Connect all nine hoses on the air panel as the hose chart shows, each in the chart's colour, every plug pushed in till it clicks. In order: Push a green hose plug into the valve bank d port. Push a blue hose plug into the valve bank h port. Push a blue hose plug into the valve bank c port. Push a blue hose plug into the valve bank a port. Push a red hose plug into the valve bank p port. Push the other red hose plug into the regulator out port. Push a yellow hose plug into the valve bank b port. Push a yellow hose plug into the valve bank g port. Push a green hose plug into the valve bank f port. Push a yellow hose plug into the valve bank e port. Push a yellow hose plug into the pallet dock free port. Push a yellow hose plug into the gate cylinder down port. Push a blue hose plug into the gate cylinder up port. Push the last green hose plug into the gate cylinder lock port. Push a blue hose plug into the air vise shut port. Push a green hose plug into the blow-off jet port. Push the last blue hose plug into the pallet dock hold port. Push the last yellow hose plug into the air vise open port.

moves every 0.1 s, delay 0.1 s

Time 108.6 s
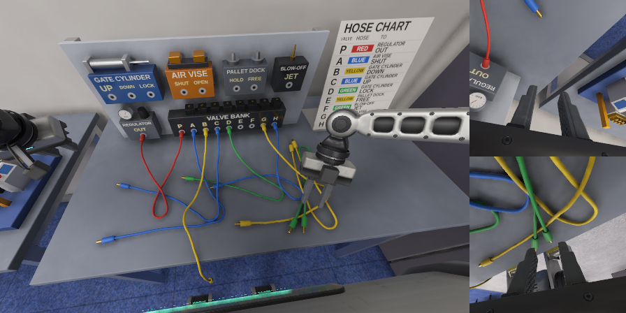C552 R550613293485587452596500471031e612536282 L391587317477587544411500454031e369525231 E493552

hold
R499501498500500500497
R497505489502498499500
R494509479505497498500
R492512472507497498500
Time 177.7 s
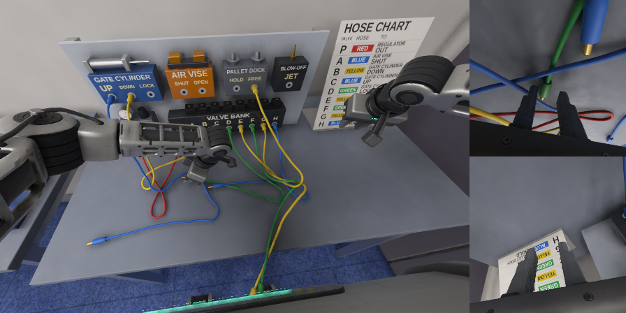C552 R580587341511587549402500522031e623529263 L460626319449586507488500401028e426552291 E493552

L499504495
L500505498
L500504499
hold
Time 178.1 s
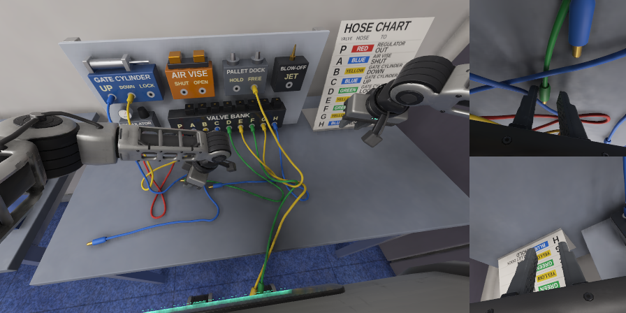C552 R580587341511587549402500522031e623529263 L460627318449586507487500401028e425553290 E493552

hold
L500500500499500500473
hold
L500500500500500500500
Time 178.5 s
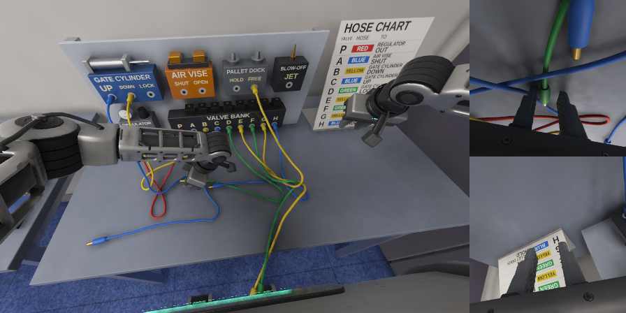C552 R580587341511587549402500522031e623529263 L460627318449586506488500401014e425553290 E493552

hold
hold
hold
hold
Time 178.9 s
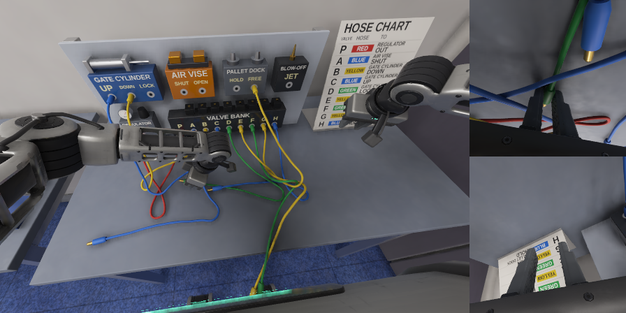C552 R580587341511587549402500522031e623529263 L460627318449586506487500401013e425553290 E493552

L500496498500499500500
L498493495500498500500
L496491487500497500500e493494500
L493492478500495500500e488495498
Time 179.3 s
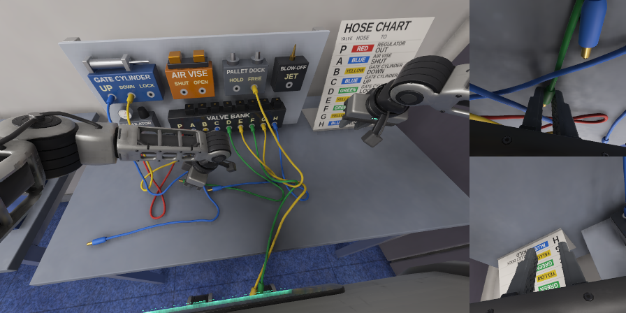C552 R580587341511587549402500522031e623529263 L459625315449586505490500401013e423552290 E493552

L490495468500492500500e482500494
L488497462499490500500e481507491
L488492464499492499500e475519483
L488484471500496498500e473525477
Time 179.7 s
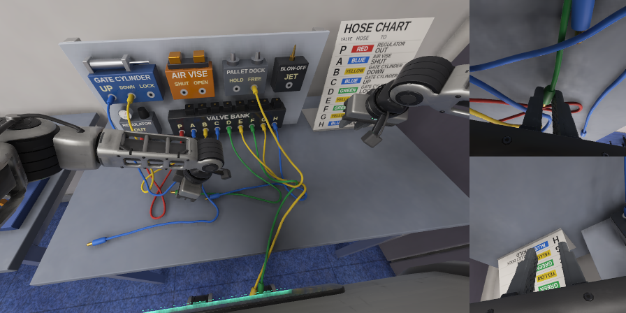C552 R580587341510587549402500522031e623529263 L454622300450587499502500400013e414555286 E493552

L488472483500502497500e475509483
L489462495500507496500e477482495
L490454504499511494500e478456503
L491450509499514493500e476442502
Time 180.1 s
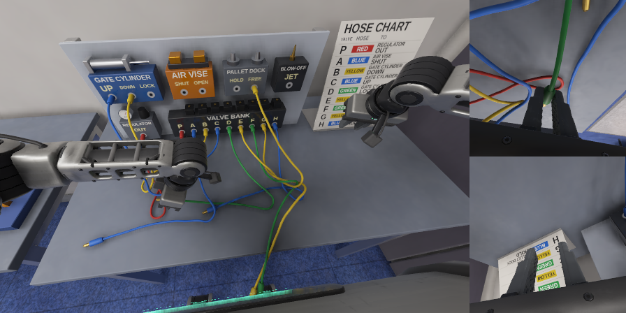C552 R580587341511587549402500522031e623529263 L450610296455589502496500400013e404549282 E493552

L491449511498516493500e477445496
L490449512498518493500e477457488
Re500500499 L490449515498519493500e477460483
L490450517498520494500e481460482
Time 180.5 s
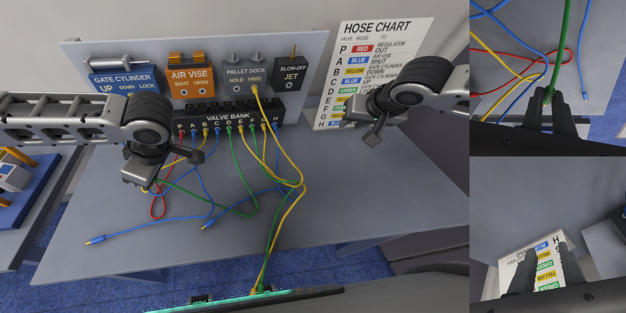C552 R580587341510587549402500522031e623529263 L446588301466594510471500404013e394529277 E493552

L490452520497522495500
L490454523498524497500
L490458528499527499500
L491464532501529501500
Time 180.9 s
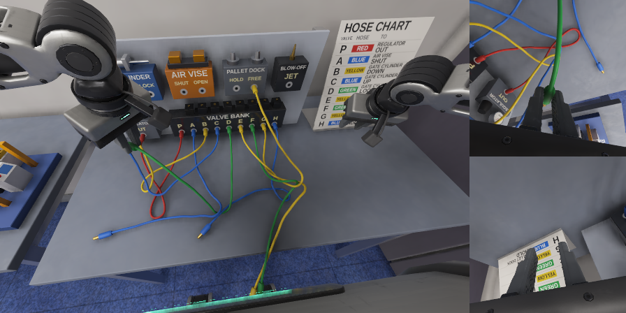C552 R580587341511587549402500522031e623529263 L442568310477596517441500419013e388518271 E493552

L493472536504530503500
L494481539507531505500
L496493541509531506500e497499497
L497504541511529505500e496510498
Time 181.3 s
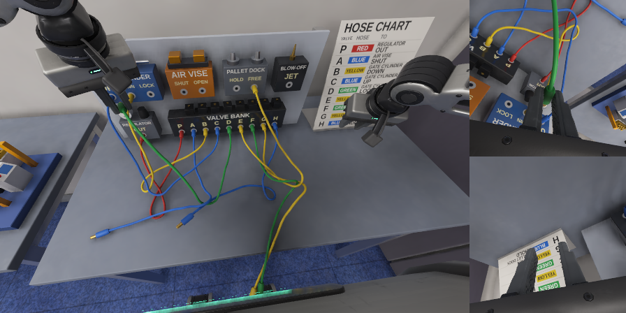C552 R580587341511587549402500522031e623529263 L439557328484592535409500458013e388516270 E493552

L498515540511524504500e496516499
L497524538509518502500
L497529534506512501500
L498531528504506501500
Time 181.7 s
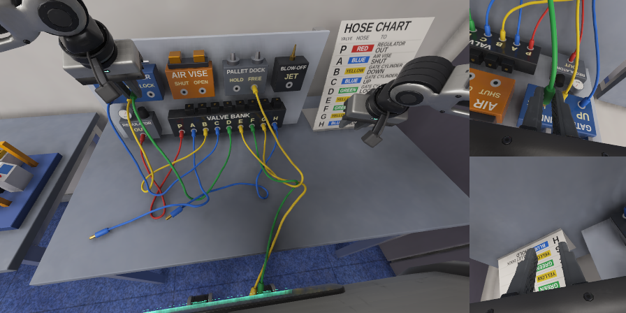C552 R580587341511587549402500522031e623529263 L438564343492587549401500483013e387523270 E493552

L499528521
L499522515501501500500
L499515510
L500509505
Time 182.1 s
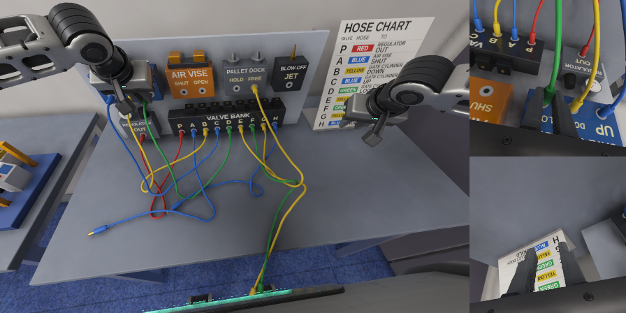C552 R580587341511587549402500522031e623529263 L437575351493586551401500487013e389528273 E493552

L500504502
hold
hold
L500500502
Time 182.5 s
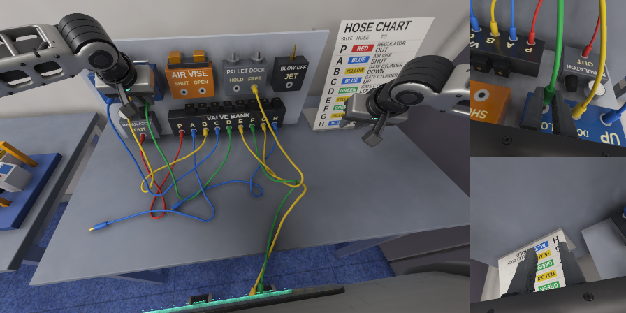C552 R580587341511587549402500522031e623529263 L437576352493586551401500487013e389528273 E493552

L500500504
L500500506
L499500507
L499500507
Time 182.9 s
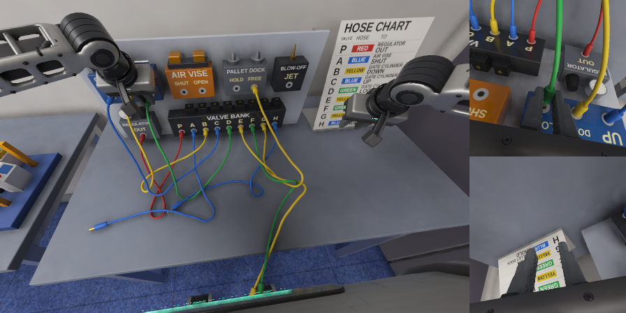C552 R580587341511587549402500522031e623529263 L436576354493586551401500487013e390528274 E493552

L499499508
L499499510
L499497513
L498497515
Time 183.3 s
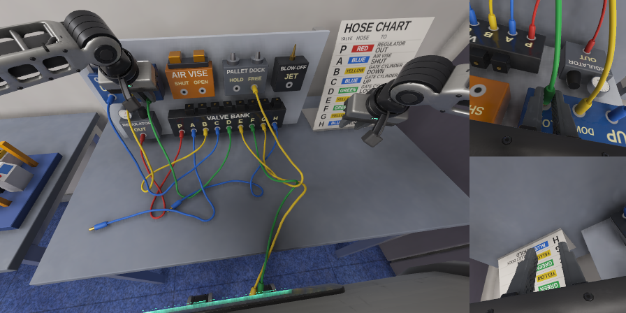C552 R580587342511587549402500522031e623529263 L436576358493586550401500487013e392529276 E493552

L498497514
L498497513
L499497510
hold
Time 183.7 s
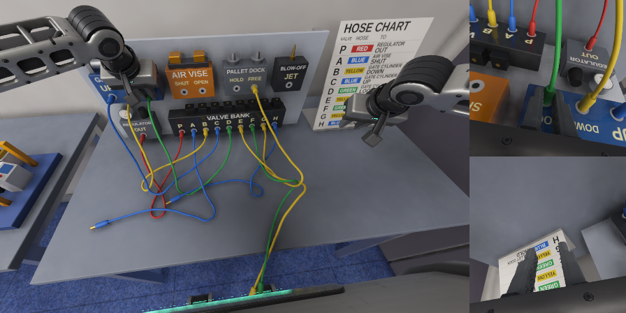C552 R580587342511587549402500522031e623529263 L436576359493587549401500487013e393529278 E493552

hold
L500498504
L500499499
L500499498
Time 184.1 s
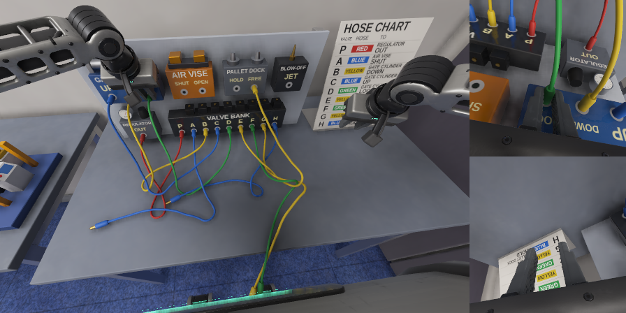C552 R580587341511587549402500522031e623529263 L436576359493587550401500487013e392529277 E493552

L500499499501500500517
hold
hold
L500501499
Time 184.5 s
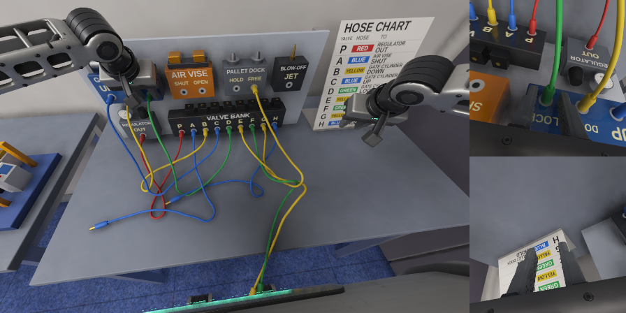C552 R580587341511587549402500522031e623529263 L436576359493586551401500487030e392529276 E493552

Le499498499
hold
hold
hold
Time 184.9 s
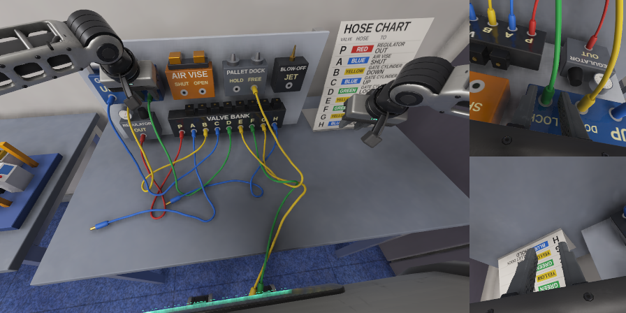C552 R580588341511587549402500522031e623529263 L436576358493586551401500487030e392529276 E493552

hold
L501494495
L501488489
L501484480500499500500
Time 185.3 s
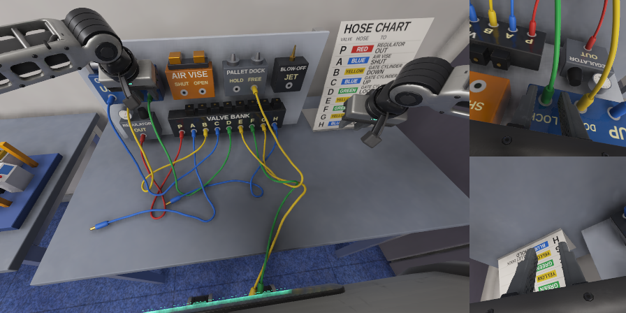C552 R580588341511587549402500522031e623529263 L436574356493586551401500487030e391528275 E493552

L500483472500496500500
L497486463500490500500e488489486
L493492457500485500500
L489501454499479500500
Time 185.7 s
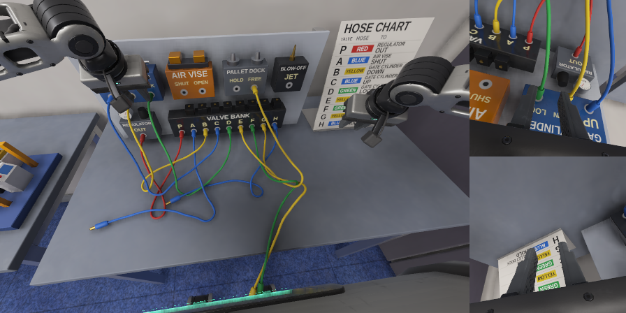C552 R580587341511587549402500522031e623529263 L435568341487586550403500474030e386524269 E493552

L487509454499475500500
L486519455499474500500
L485525457499475500500
L486529458499476500500
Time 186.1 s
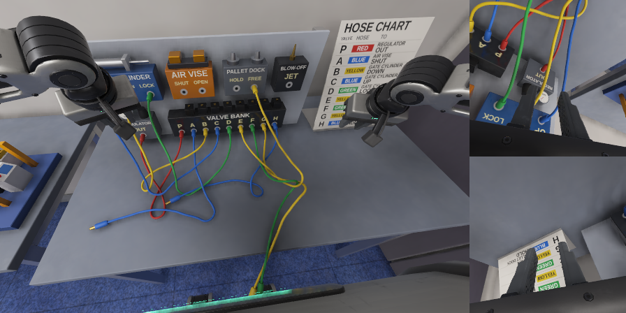C552 R580587341510587549402500522031e623529263 L428576320468586540422500438030e382527265 E493552

L487531459499477500500e496512494
L487532459500477500500e495511493
L487532459500477500500
L487531459499477500500
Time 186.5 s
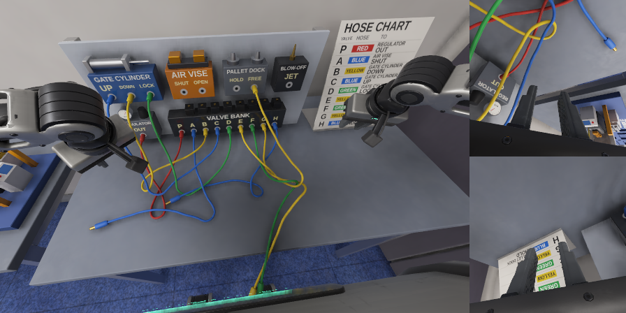C552 R580587341511587549402500522031e623529263 L423589302457586527447500415030e380532262 E493552

L487531459499477499500
L487531460500477499500
L488532460500477500500
L488531462500477500500
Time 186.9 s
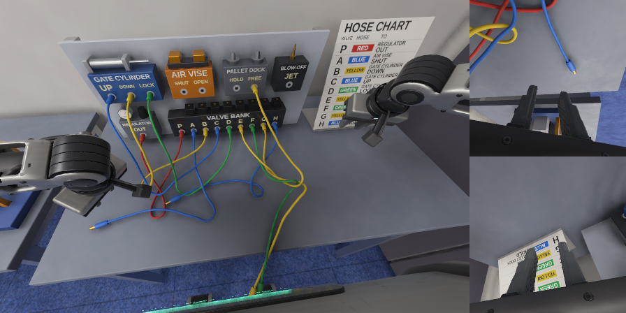C552 R580587341511587549402500522031e623529263 L418603285451586511478500402030e378540256 E493552

L489528466499479500500
L490523479499483500500
L491518494500487500500e499503496
L493511508500492499500
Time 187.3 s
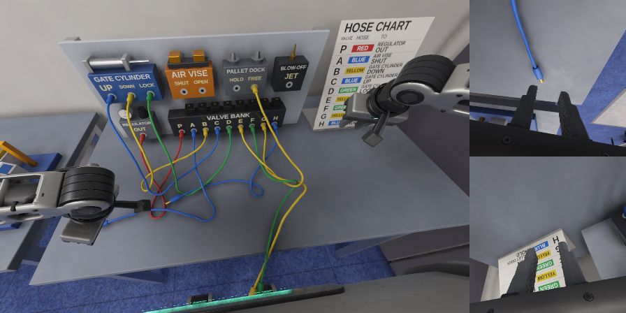C552 R580587341510587549402500522031e623529263 L413613278450586499502500400030e377545252 E493552

L495505516500496499500
L498501517
L499500512
L499499507
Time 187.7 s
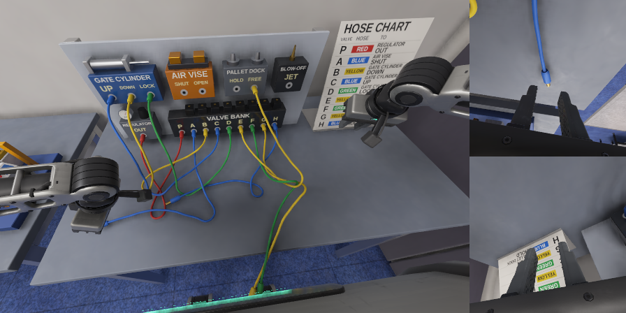C552 R580588341511587549402500522031e623529263 L412614283450587498504500400030e378545254 E493552

hold
hold
hold
L491508499500500501505
L482515498500500500508
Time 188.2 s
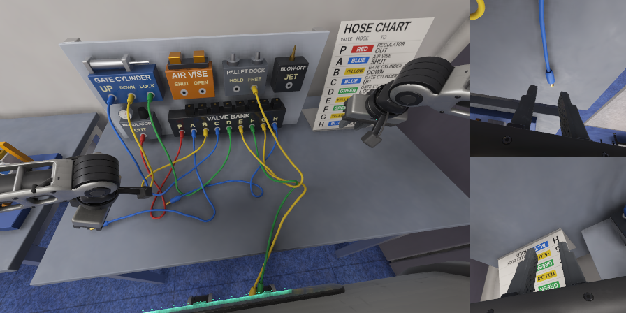C552 R580587341511587549402500522031e623529263 L412614284450587498504500400030e377545253 E493552

L481520497
L486521498
L493521499
L498519500
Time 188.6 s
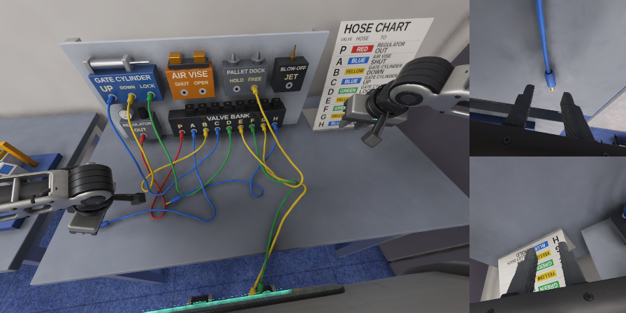C552 R580587341511587549402500522031e623529263 L405623283450587498504500400038e376547249 E493552

L500515500
L500510500e503502505
L501505500
hold
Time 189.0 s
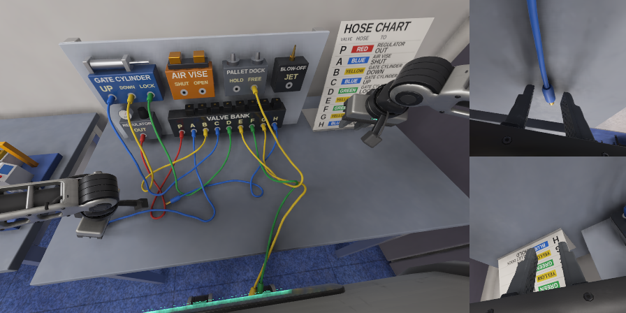C552 R580587341511587549402500522031e623529263 L405628283450587498504500400038e377548251 E493552

hold
L500500500500500500462
hold
hold
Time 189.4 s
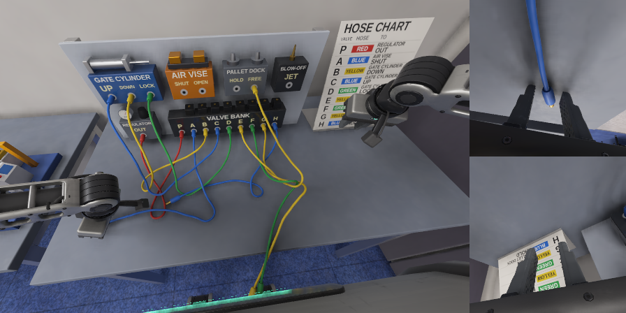C552 R580587341511587549402500522031e623529263 L405628283450587498504500400014e377548251 E493552

hold
hold
hold
L500495500
L500490500
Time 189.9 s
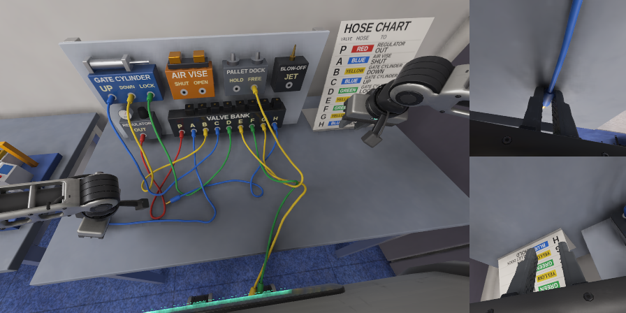C552 R580587341511587549402500522031e623529263 L405627283450587498504500400014e377548251 E493552

L500486498
L501483497
L504479497500502499500
L509475497500505497500
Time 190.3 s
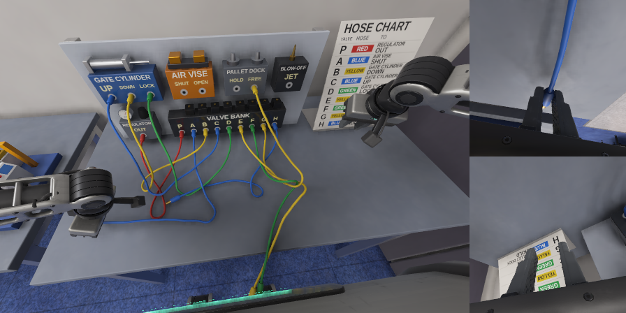C552 R580587341511587549402500522031e623529263 L406619282452587499502500400014e375545248 E493552

L515470499500509496500
L522467503499513494500
L526464509499516492500
L528462513498518492500e501484509
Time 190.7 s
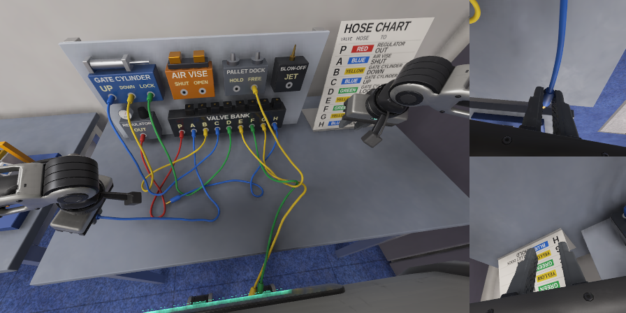C552 R580587341511587549402500522031e623529263 L416604284461592508481500402014e374540248 E493552

L530461515498519492500e504483514
L531462518498519493500
L530464520497520494500
L530465522497520495500
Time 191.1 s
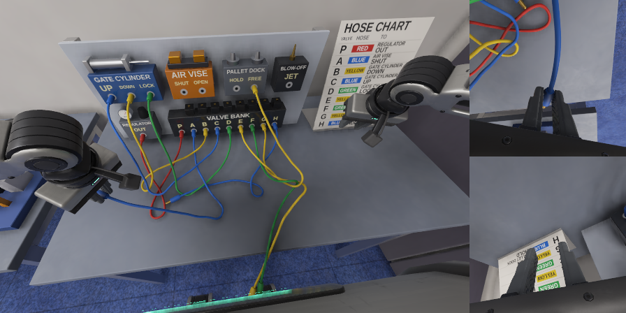C552 R580587341511587549402500522031e623529263 L427589291472595513457500410014e376533255 E493552

L530467526498521497500
L530469529499521498500
L530471532500521500500
L529473534502522501500e522483527
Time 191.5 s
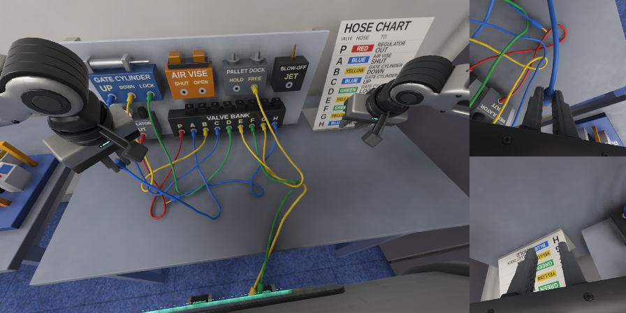C552 R580587341511587549402500522031e623529263 L442574305480596520428499430014e384528267 E493552

L528476537503522502500
L526479539505522503500
L525482542507521504500
L524485544508521504500
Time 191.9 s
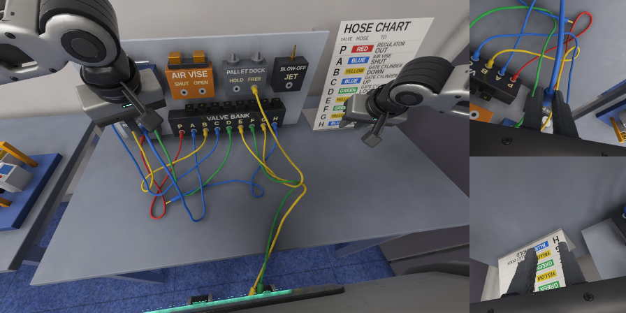C552 R580587341511587549402500522031e623529263 L453566322484593533410499457014e394523277 E493552

L523489544509521503500
L521494544510520502500
L517503542509516502500
L512512539507512501500e511506508
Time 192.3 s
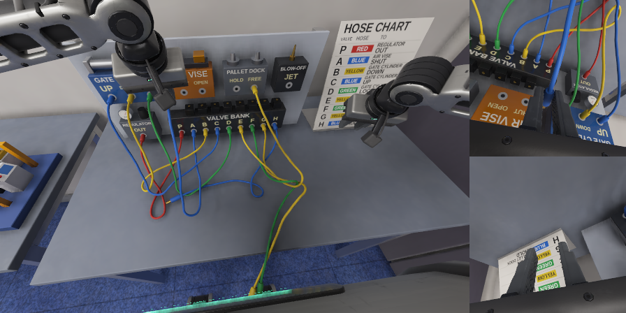C552 R580587341511587549402500522031e623529263 L461565341491588547402499482014e401523283 E493552

L505520534504508501500
L500524528503504500500
L498523520
L498520514
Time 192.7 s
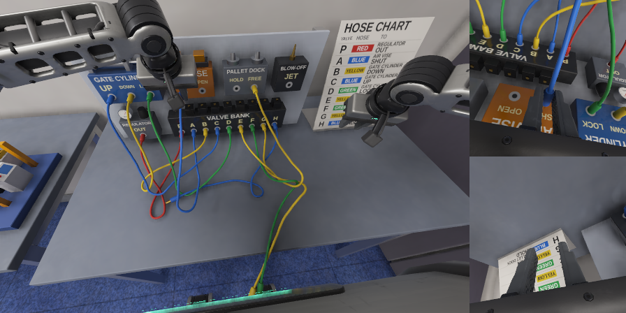C552 R580587341511587549402500522031e623529263 L462573352493586550401500487014e404527285 E493552

L498514509
L499508506
L500504502
hold
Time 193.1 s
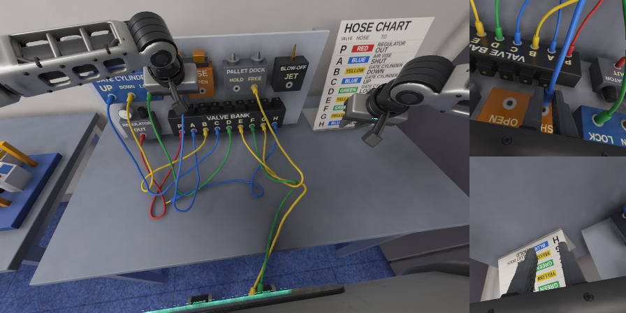C552 R580587341511587549402500522031e623529263 L461576354493586550401500487014e405529286 E493552

hold
L499500500
hold
L499499503
L499499506
L499499507
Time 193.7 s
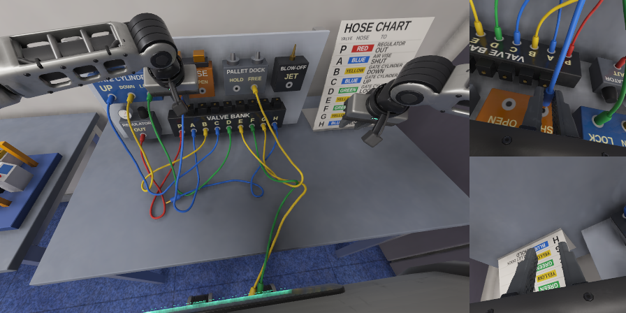C552 R580587341511587549402500522031e623529263 L461576355493586550401500487014e405529286 E493552

L498500507
L498500508
L499500509
L499499511
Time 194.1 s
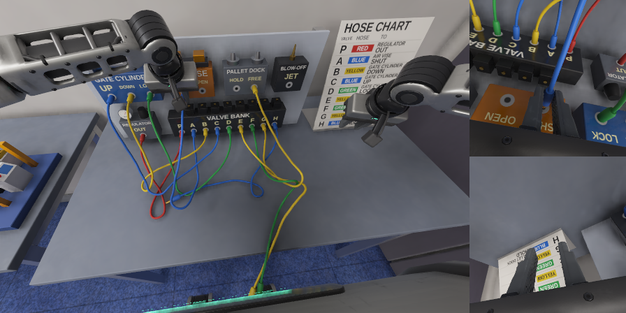C552 R580587341511587549402500522031e623529263 L460576358493586550401500487014e407529287 E493552

L498498513
L498497515
L498497514
L498497514
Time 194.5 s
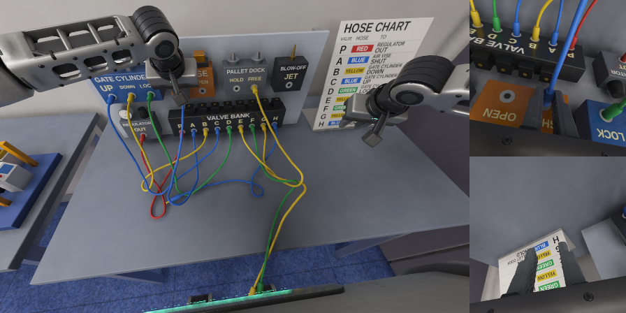C552 R580587342511587549402500522031e623529263 L460576361493587548401499487014e409530289 E493552

hold
hold
L499498504
L499499499e494498498
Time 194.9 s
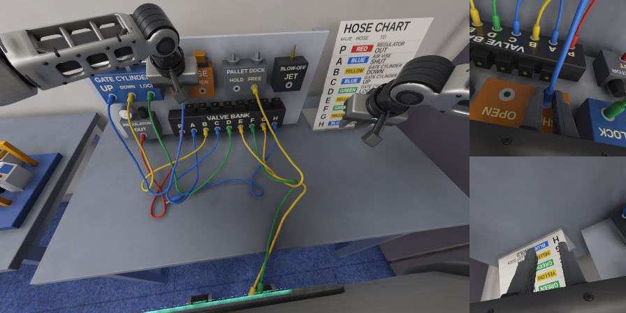C552 R580587342511587549402500522031e623529263 L460576361493587548401499487014e409530288 E493552

L500499498e495497497
L500499498501500500517e498498499
Le499500500
hold
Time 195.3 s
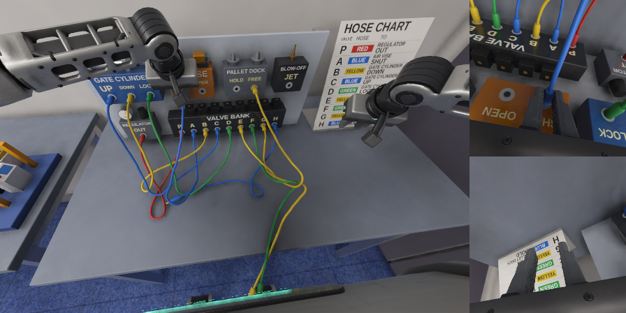C552 R580587341511587549402500522031e623529263 L460577361493586550401500487031e408529287 E493552

hold
hold
hold
R495500497500493500500 L501495495
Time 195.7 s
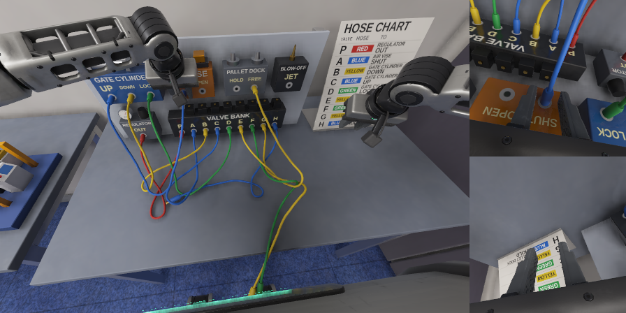C552 R580587341510587549402500521031e623529263 L460576360493586550401500487031e408529287 E493552

R489501493499484500500 L501489489
R484502488498475500500 L499483481501499500500
R480503485497469500500 L495482475500498500500
R477505482497466500500 L485485473500497500500
